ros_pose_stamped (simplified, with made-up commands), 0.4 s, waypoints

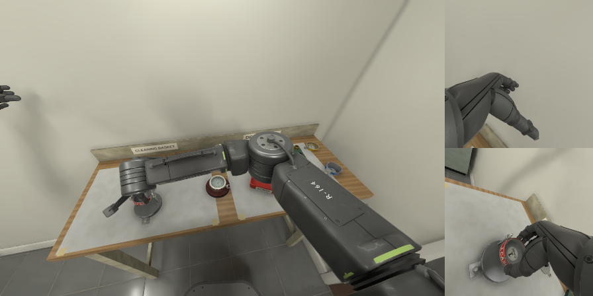R 387 257 74, 0 0 -100, 67 74 0, 52, tips 13 7 104, 18 71 105, 4 72 106, -10 66 102, -23 68 91. L 500 502 366, 79 -58 -22, -58 -81 3, 81, tips 13 10 103, 18 -89 104, 3 -90 105, -11 -90 102, -24 -88 86. Base. Camera 135 1 520, 72 -3 -69, -3 -100 0
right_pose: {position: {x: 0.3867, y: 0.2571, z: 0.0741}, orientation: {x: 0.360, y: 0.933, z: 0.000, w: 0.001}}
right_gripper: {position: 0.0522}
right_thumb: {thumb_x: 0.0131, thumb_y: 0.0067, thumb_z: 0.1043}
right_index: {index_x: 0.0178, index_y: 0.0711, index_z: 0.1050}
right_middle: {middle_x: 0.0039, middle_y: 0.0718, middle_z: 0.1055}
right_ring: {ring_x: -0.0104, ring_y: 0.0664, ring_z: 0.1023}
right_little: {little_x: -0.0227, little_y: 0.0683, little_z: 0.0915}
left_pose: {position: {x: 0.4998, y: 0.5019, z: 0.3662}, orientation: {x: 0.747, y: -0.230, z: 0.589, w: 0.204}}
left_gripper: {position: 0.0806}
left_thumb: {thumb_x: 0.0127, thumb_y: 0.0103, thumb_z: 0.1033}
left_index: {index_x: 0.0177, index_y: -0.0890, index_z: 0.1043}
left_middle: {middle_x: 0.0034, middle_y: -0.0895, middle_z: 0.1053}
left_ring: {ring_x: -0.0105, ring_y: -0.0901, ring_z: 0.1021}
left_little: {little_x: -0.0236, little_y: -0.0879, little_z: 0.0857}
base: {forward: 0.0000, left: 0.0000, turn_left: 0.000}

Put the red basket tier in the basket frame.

right_pose: {position: {x: 0.3878, y: 0.2571, z: 0.0633}, orientation: {x: 0.360, y: 0.933, z: 0.001, w: 0.001}}
right_gripper: {position: 0.0371}
right_thumb: {thumb_x: 0.0135, thumb_y: 0.0221, thumb_z: 0.1029}
right_index: {index_x: 0.0172, index_y: 0.0625, index_z: 0.1045}
right_middle: {middle_x: 0.0041, middle_y: 0.0681, middle_z: 0.1051}
right_ring: {ring_x: -0.0104, ring_y: 0.0659, ring_z: 0.1023}
left_pose: {position: {x: 0.4998, y: 0.5017, z: 0.3664}, orientation: {x: 0.747, y: -0.230, z: 0.590, w: 0.204}}
